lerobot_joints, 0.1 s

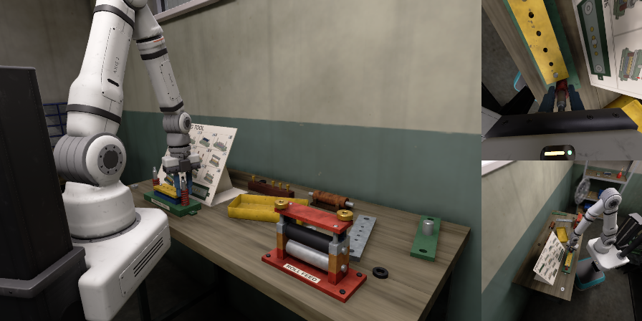R joints 13 18 143 0 19 -54, 365 -73 69, 0 0 -100, 65 -76 0, 26. Torso joints 540. Base. Camera -494 -453 402, 95 20 -25, 20 -98 -5
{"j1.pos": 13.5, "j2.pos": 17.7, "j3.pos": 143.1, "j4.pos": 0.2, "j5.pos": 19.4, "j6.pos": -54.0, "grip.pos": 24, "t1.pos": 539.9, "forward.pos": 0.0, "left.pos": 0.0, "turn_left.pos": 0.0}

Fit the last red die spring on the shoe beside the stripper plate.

{"j1.pos": 13.4, "j2.pos": 17.7, "j3.pos": 143.2, "j4.pos": 0.2, "j5.pos": 19.3, "j6.pos": -54.0, "grip.pos": 0, "t1.pos": 539.7, "forward.pos": -0.1, "left.pos": 0.0, "turn_left.pos": 0.0}
